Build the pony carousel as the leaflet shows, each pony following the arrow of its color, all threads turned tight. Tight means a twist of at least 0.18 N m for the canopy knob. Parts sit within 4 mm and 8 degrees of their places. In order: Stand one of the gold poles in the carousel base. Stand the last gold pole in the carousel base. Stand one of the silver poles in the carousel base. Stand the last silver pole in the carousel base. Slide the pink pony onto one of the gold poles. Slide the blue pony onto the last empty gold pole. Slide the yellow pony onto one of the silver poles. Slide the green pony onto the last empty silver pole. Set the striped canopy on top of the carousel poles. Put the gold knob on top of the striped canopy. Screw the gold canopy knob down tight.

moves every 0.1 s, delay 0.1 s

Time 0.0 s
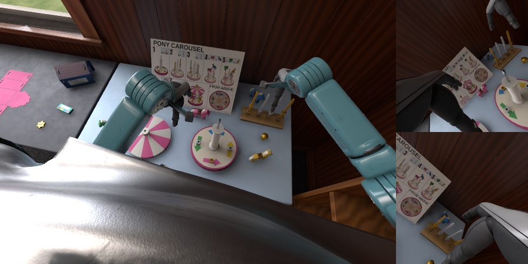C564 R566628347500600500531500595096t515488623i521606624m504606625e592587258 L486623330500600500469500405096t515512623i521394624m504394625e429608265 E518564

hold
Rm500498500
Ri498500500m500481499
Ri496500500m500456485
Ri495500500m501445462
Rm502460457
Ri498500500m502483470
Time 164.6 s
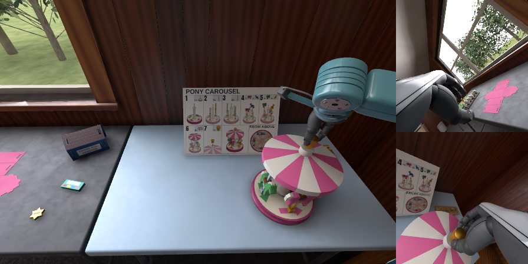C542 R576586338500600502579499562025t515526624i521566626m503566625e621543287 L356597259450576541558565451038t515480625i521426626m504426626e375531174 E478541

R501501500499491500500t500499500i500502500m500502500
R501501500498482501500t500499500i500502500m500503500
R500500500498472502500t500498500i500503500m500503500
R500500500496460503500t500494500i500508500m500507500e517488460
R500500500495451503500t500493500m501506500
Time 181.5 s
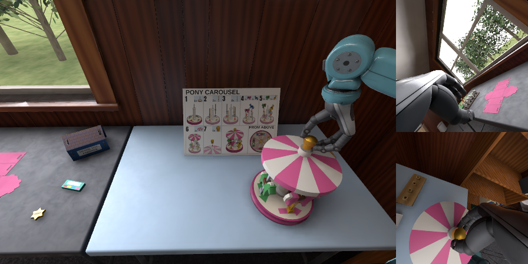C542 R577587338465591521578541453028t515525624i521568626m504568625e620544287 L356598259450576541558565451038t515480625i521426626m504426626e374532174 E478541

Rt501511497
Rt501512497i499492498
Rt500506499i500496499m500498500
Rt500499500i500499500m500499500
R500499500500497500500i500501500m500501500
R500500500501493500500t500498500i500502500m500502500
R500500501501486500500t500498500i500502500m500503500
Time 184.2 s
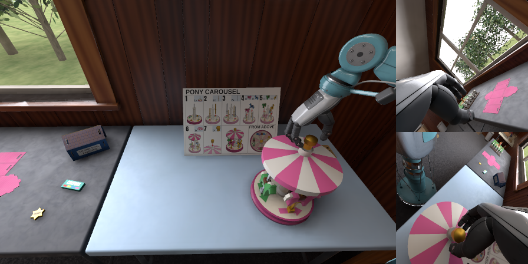C542 R576587337541591501409541500042t515518624i522575626m504575625e621543285 L356598259450576541558565451038t515480625i521426626m504426626e375531174 E478541

R502501497500443500500e496503509
R503500498499443500500
R504499498499443499500
R504500498500443499500
R503500499500443500500
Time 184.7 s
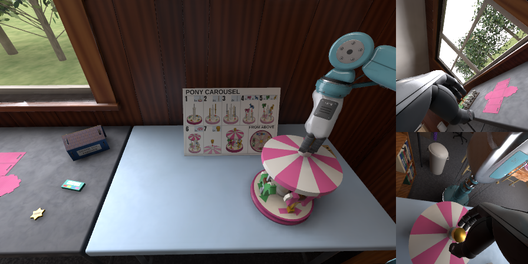C542 R576586337521591535453541422042t515518624i522575626m504575625e619544289 L356598259450576541558565451038t515480625i521426626m504426626e375531174 E478541

R504500500500444500500
R504500501500444500500
R504500502500447500500
R502500502499454499500
R501500502500465499500
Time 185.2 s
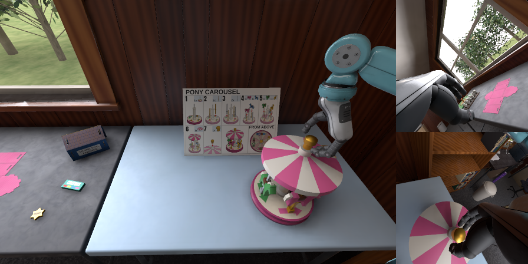C542 R577586337483591537539541418042t515518624i522575626m504575625e619544289 L356598259450576541558565451038t515480625i521426626m504426626e375531174 E478541

R501500501500477500500
R501500500500487500500
hold
hold
hold
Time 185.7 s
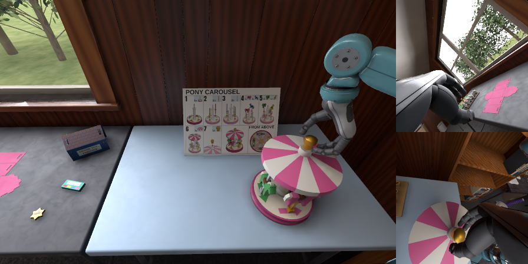C542 R577587337473591530562540433042t515518624i522575626m504575625e619544289 L356598259450576541558565451038t515480625i521426626m504426626e375531174 E478541

R500500501500500501500t500505500i499494500m500495500
R500500501500501501500
R500500501t500505500i500494500m500495500
R499500500500502500500t500504500i500499500m500494500
R499500500500502500500t500504500m500494500
R499500500500504500500t500504500m500500499
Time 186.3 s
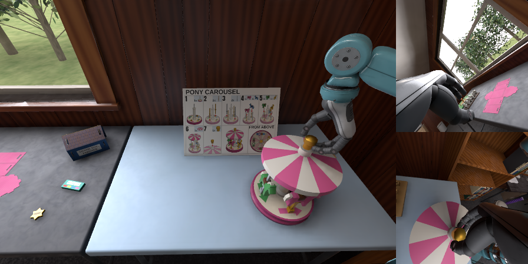C542 R577587337473591531561541432031t515524624i521570626m504569626e619544289 L356598259450576541558565451038t515480625i521426626m504426626e375531174 E478541

R499500500500509500500i500494499m500498499
R499500500500515500500t501508498i500491498m500495498
R498500499500524500500t501510497i499489497m501494498
R497500499500533500500t502509498i499492498
R497500499500543500500t502510498i499491498
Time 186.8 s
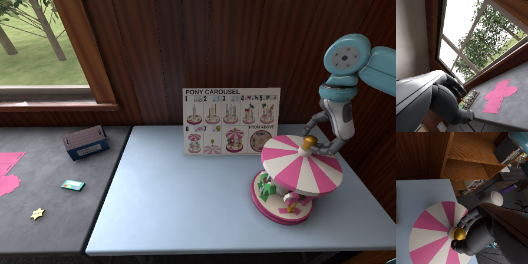C542 R577587337480591536544541420028t515526624i521569625m504569625e619545289 L356598259450576541558565451038t515480625i521426626m504426626e375531174 E478541

R496500499500551501500t502511497m500494498
R496500500500555501500t502512497i499490497
R496499501500556500500t501512497
R495499502500556500500t501510498i500491498m500495499
R496500502500556500500t501511498i500490498
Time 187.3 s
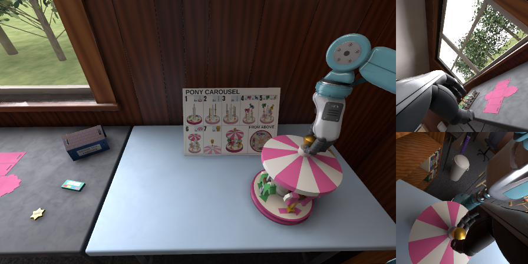C542 R576587337515591538466541415028t515526624i521569625m504568625e619545290 L356598259450576541558565451038t515480625i521426626m504426626e375531174 E478541

R497500503500556501500t500512497
R497500504500556500500m500495498
R498499504500556500500
R498500505500556500500t500511498i499491498
R499500505500556501500t501513497
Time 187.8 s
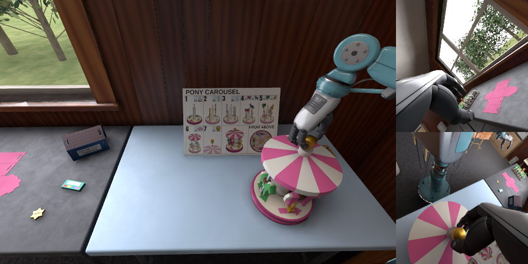C542 R576587337540591507410541483027t515525624i522568626m504568625e620544287 L356598259450576541558565451038t515480625i521426626m504426626e375531174 E478541

R500499505500556501500
R501500504500556500500
R502500504500556500500
R503500504500556500500
R503500503500555500500
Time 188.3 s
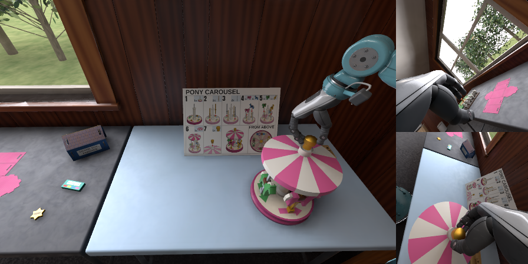C542 R576587338528591470438541567028t515525624i522567626m504567625e623541282 L356598259450576541558565451038t515480625i521426626m504426626e375531174 E478541

R503500502500555500500
R504500501500556500500
R504500501500556500500
R504500500500556500500
R503500499500556500500
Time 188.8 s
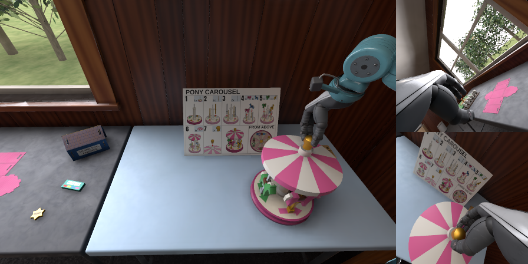C542 R576587338490591460522541588027t515525624i522567626m504567625e624539280 L356598259450576541558565451038t515480625i521426626m504426626e375531174 E478541

R503500498500556499500
R503500498500556499500
R502500497500556500500
R501500497500556500500
R500500497500555500500
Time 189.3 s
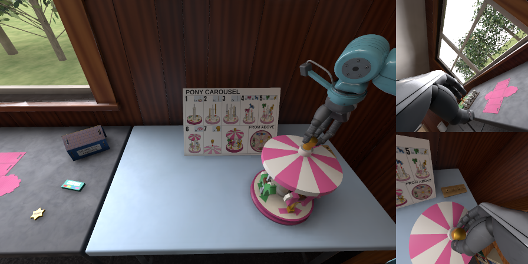C542 R577587338461591487586541529027t514525624i522567626m504568625e622541283 L356598259450576541558565451038t515480625i521426626m504426626e375531174 E478541

R500500497500549500500e496504509
R499500497499540500500
R499500498499528500500
R499500499500518500500
R499500500500509500500t503509498i499494498m501497500
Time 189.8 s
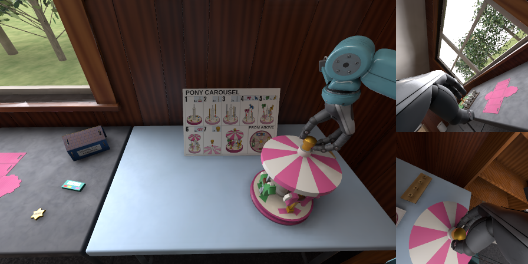C542 R577588338463591518582541459027t514525624i522568626m504568625e620544287 L356598260450576541558565451038t515480625i521426626m504426626e374532174 E478541

Ri499493498
Rt503511497i499492497m500496499
Rt503509498i499492498m500496499
Rt503510498i499491498
Rt501505499i500496499m500498499
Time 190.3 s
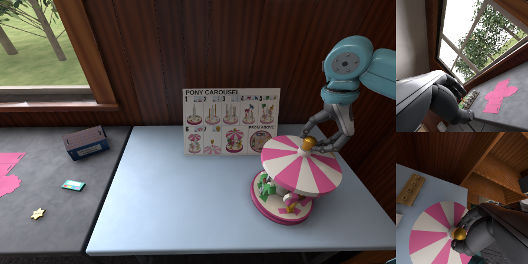C542 R577588338465591521578541453028t515526624i521568625m504568626e620545288 L356598260450576541558565451038t515480625i521426626m504426626e374532174 E478541

Rt499500500i501500500m501500500
R500500501500498500500t500499500i500501500m500501500
R500500501500494500500t500498500i500501500m500502500
R500500501500486500500t500498500i500502500m500502500
R500500502500476500500t500497500i500502500m500503500
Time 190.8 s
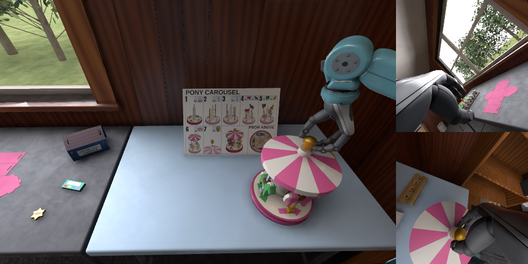C542 R577588338463591519581541458032t515524624i522571626m504571626e620545288 L356598260450576541558565451038t515480625i521426626m504426626e374532174 E478541

R500500502500464500500t500495500i500505500m500505500
R500500503500454500500i499504500
R500500503500447500500
R499499503500444500500
R498499503500444500500
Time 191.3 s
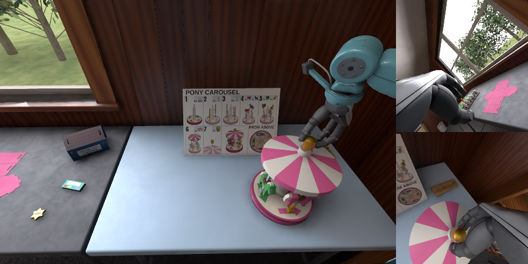C542 R576588338461591489588541525042t515519624i521575626m504576626e622542285 L356598260450576541558565451038t515480625i521426626m504426626e374532174 E478541

R497500502500444500500
R497500502500444500500
R497500501500444501500
R496500500500444501500
R496500499500444500500
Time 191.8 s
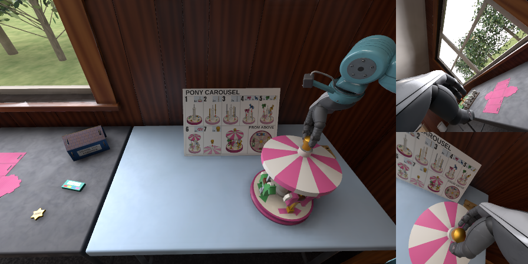C542 R576587338488591461526541587042t515519624i521575626m504576626e623539281 L356598260450576541558565451038t515480625i521426626m504426626e374532174 E478541

R496500499500444500500
R497500499500444500500
R497500498500444500500
R498500497500444500500
R498500496500444500500
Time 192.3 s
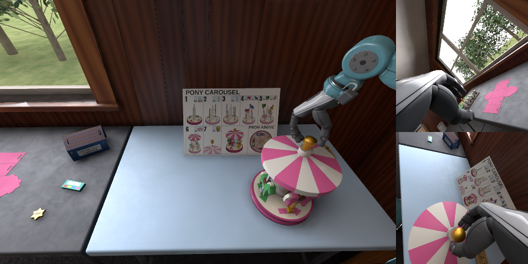C542 R575587338527591469440541569042t515519624i521575626m504576626e623540282 L356598260450576541558565451038t515480625i521426626m504426626e374532174 E478541

R499500496500444500500
R500500496500444500500
R501500497500444500500
R501500497500444500500
R502500497500444500500
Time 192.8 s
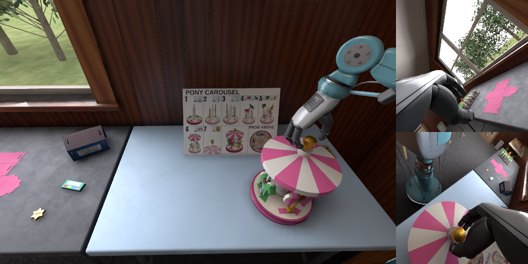C542 R576587337540591507410541486042t515519624i521575626m504576626e621544286 L356598260450576541558565451038t515480625i521426626m504426626e374532174 E478541

R503500497500444500500e496502508
R503500498500444500500
R503500498500448500500
R503500499500455499500
R502500500500466499500
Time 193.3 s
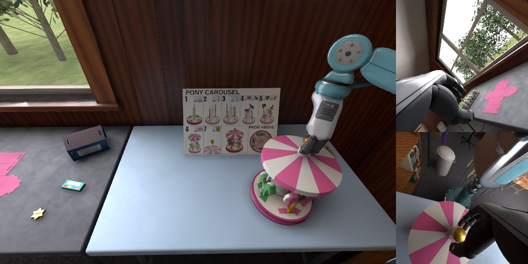C542 R576587337517591537460541418042t515519624i521575626m504576626e619545289 L356598260450576541558565451038t515480625i521426626m504426626e374532174 E478541

R501500500500477500500
R501500500500487500500
hold
hold
hold
